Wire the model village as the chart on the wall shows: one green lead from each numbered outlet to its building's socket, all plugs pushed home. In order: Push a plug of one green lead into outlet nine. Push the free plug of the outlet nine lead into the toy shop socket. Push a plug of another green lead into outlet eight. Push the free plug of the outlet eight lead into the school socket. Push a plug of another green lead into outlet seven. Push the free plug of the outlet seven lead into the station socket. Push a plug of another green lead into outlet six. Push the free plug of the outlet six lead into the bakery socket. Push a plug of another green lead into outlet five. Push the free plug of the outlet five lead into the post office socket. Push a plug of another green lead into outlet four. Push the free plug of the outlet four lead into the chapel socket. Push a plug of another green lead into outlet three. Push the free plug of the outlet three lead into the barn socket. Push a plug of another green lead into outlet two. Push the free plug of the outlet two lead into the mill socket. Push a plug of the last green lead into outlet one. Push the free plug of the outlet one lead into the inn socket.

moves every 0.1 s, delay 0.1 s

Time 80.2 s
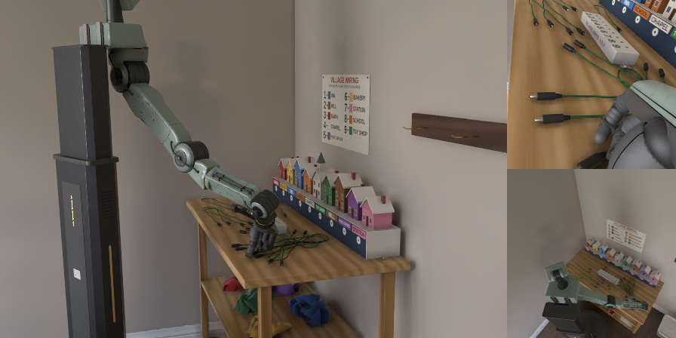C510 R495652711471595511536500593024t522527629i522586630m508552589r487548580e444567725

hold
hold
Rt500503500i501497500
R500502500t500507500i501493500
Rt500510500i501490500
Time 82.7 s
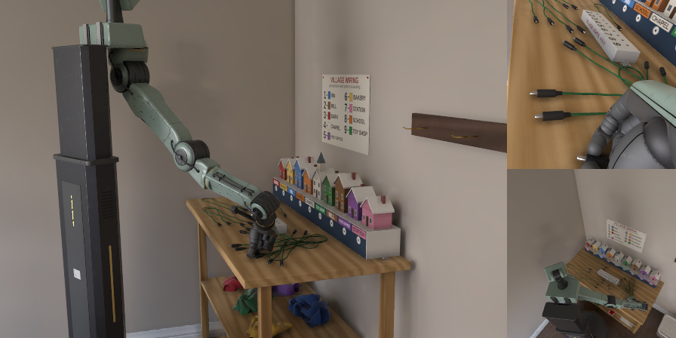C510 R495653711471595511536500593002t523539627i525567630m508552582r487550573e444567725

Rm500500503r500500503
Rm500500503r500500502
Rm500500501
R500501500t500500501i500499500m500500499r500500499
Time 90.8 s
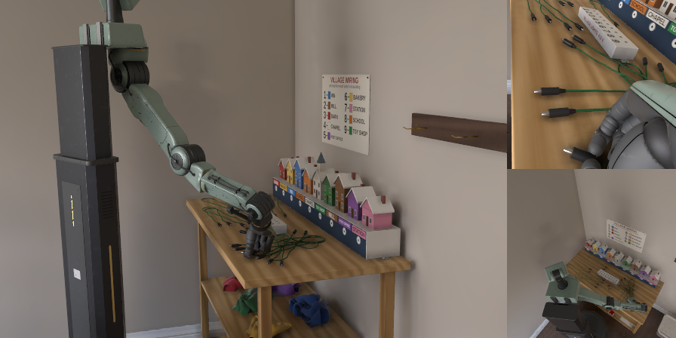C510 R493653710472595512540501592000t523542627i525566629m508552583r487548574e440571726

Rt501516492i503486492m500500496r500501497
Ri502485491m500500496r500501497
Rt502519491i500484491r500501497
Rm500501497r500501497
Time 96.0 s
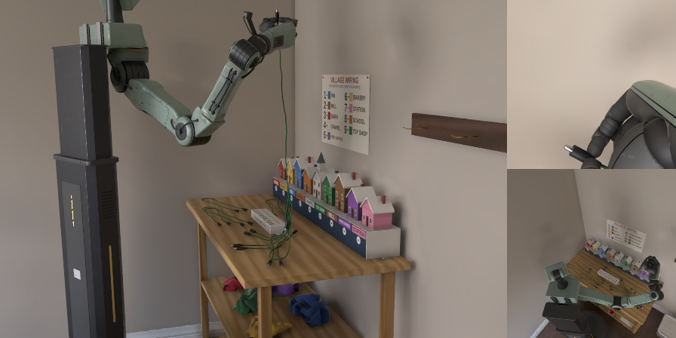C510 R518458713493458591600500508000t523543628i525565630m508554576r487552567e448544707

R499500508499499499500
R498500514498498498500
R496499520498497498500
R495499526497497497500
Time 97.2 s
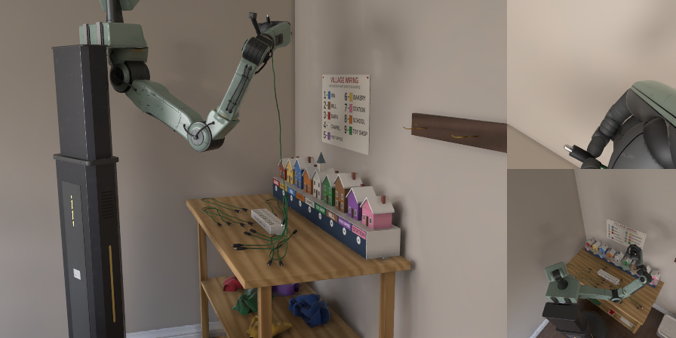C510 R510458759465472590594488533000t523543628i525565630m508554576r487552567e459551727

R490500574497485496500
R490500577499484498500
R490500579500483499500
R490500580500481500500
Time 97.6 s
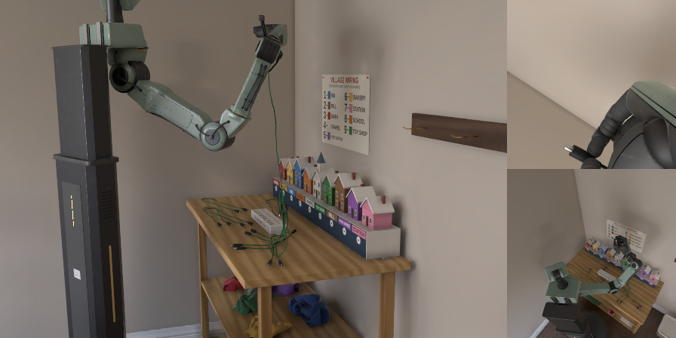C510 R506458793443476578582485555000t523543628i525565630m508554576r487552567e468553747

R491500581500480502500
R492500581500481504500
R492500580499482505500
R491500578498487504500
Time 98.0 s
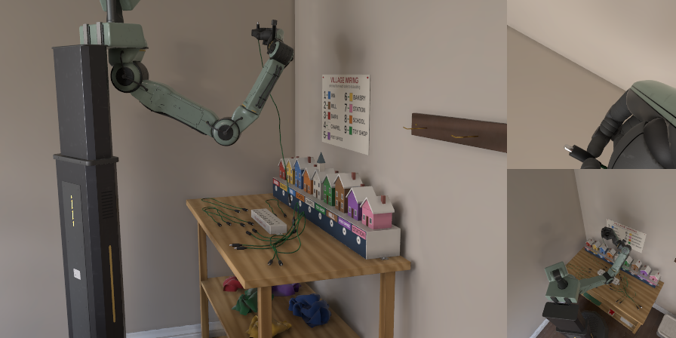C510 R501458827423473558562488577000t523543628i525565630m508554576r487552567e474550773

R490500576498493501500
R489501571497500496500
R489503565496505491500
R490511557496510489500
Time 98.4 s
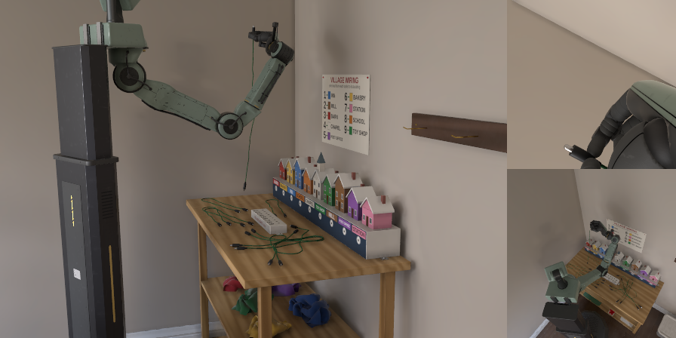C510 R497459859419479555558488581000t523543628i525565630m508554576r487552567e474547793

R490519549496513488500
R491524542496515487500
R492526538496516486500
R492526534496516485500
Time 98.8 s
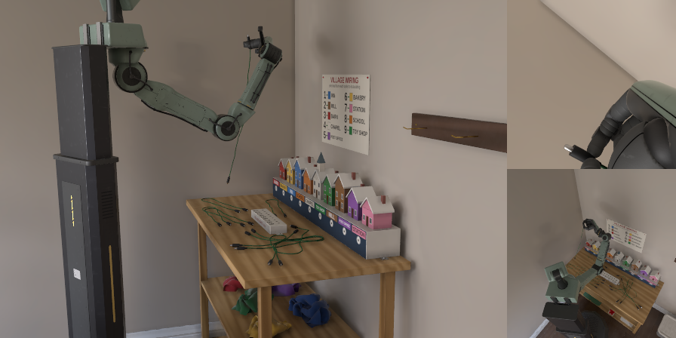C510 R493470880430498571570479569000t523543628i525565630m508554576r487552567e467553803

R492524531497516483500
R492519527497517482500
R492515523498518482500
R493514516498518481500
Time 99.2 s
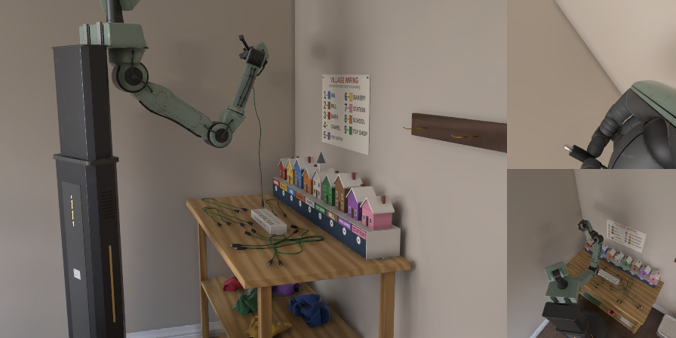C510 R491480893452518586577462551000t523543628i525565630m508554576r487552567e459561810

R495514508498518481500t502514493i503486492m500500499
R501517495498518484500t502511494i503489493
R509521481498518487500t501510495i502491494
R517530467496522487500t501509496i500491495
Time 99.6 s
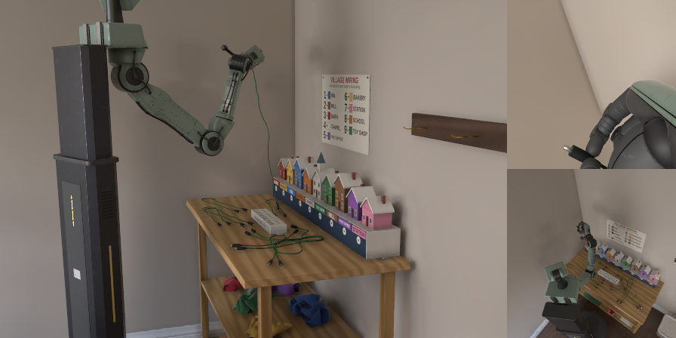C510 R493488892484529594577444531000t524542628i529565630m508554575r487552567e450570810

R524539457493527486500t501511495i498490494
R526544453491529486500t502513494i502488493m500500501
R527547454488529488500t502514492i503486491
R527550458485527490500t502516491i501484489
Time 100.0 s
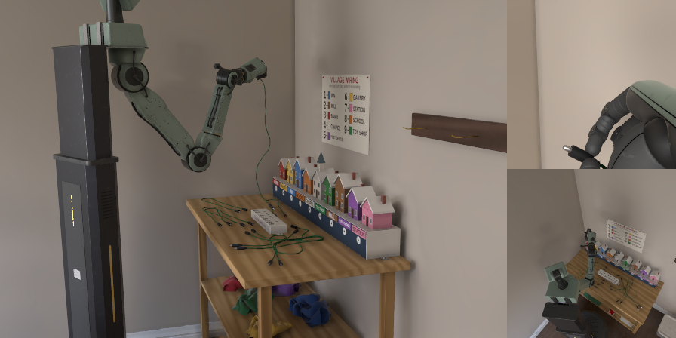C510 R506507871530541586572431507000t523542628i531564630m508554576r487552567e436585800

R528553461482526492500t503518490i498483489
R528555461480525494500i501483489
R527554462478523496500
R527556462476522497500
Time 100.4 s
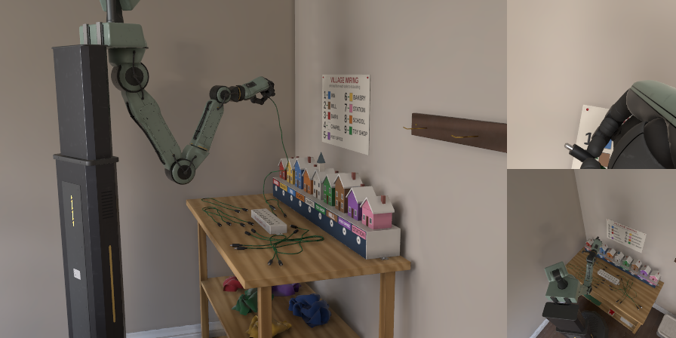C510 R519531852562557554567426503000t524543628i526565630m508554576r487552567e422594794

R526557463474520498500
R523557461472519499500
R520556457471519500500
R518555455470518501500
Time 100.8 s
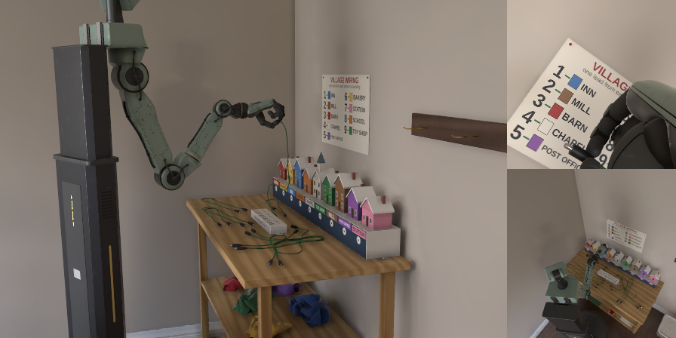C510 R529556832572569508567427514000t524543628i526565630m508554576r487552567e412598789

R517555454469517502500
R516556453467515503500
R512557452466514505500
R502556453466512506500
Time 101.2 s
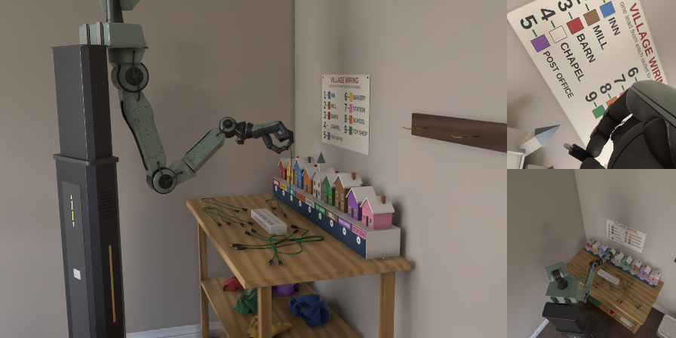C510 R535580809565564459576442530000t524543628i526565630m508554576r487552567e406600785

R490558456466509507500
R478563466467504509500
R470567478470501511500
R471569485479500513500t502516491i502485490
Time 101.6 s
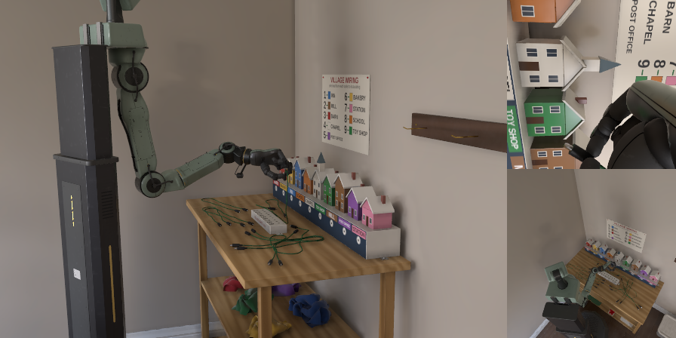C510 R525606792554543428584472546000t524543628i526565630m508554576r487552567e394602779

R478567487488500514500t502517491i502484489
R493554480494503512500i503483489
R506538474497506509500
R510522480499506505500t502518490
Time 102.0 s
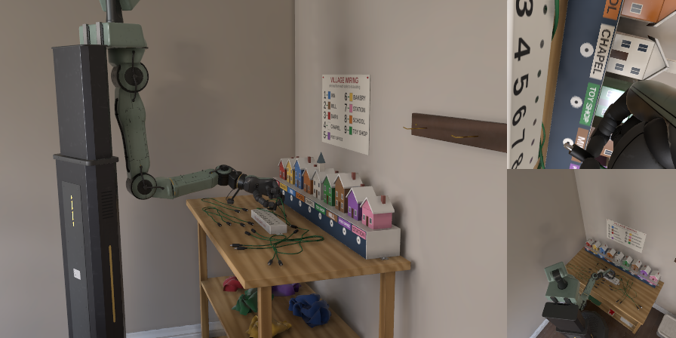C510 R521629783543542420589493545000t524542628i525565630m508554576r487552567e391602778

R506511488499504503500
R503503495
Rt502516491i503485490
Rt502512494i503489493m500500499r500501499
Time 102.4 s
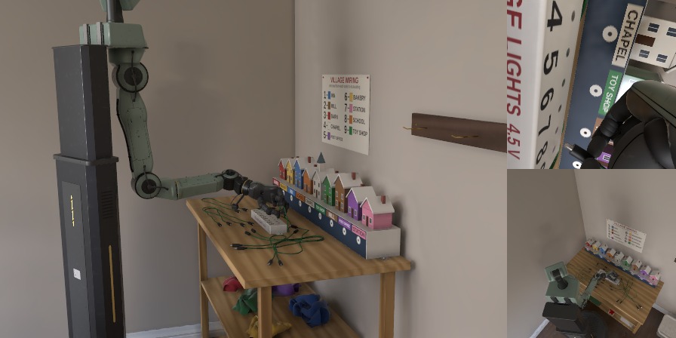C510 R522632780539542418591495542000t524543628i525565630m508554576r487552567e394602778

Rt501508497i501493496
Rt501507497i499492495
Rt501508496r500500501
hold
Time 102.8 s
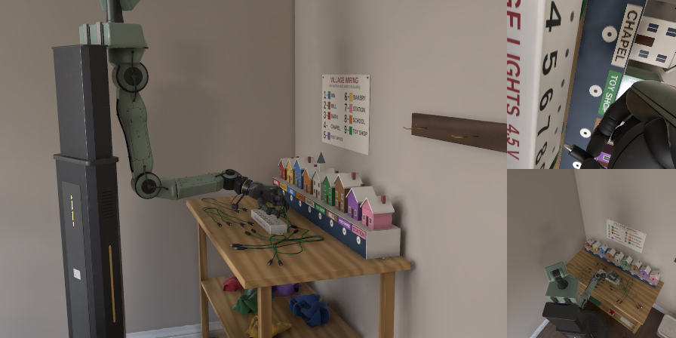C510 R522632780540542418591495542000t524542628i525565631m508554575r487553566e394602778

R500500501
hold
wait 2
R501502497496499500500
R502504493492498500500
